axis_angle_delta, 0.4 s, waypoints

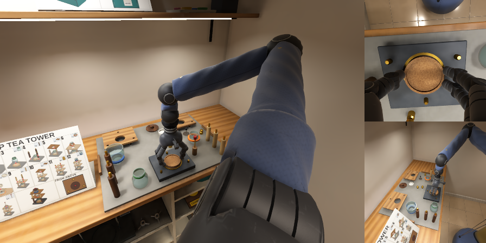R 432 -607 866, 0 0 -100, 67 74 0, 78, tips 0 -54 177, 15 46 178, -15 47 178. Base. Head -62 32. Camera 95 -88 1482, 40 -75 -53, -88 -47 0

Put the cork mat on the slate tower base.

position: 0.0 0.0 -0.4; gripper: 6.3; thumb: 0.0 1.2 -0.1; index: 0.0 -0.9 -0.1; middle: 0.0 -1.1 -0.1
base: 0.0 0.0 0.0
head: 0.1 0.1
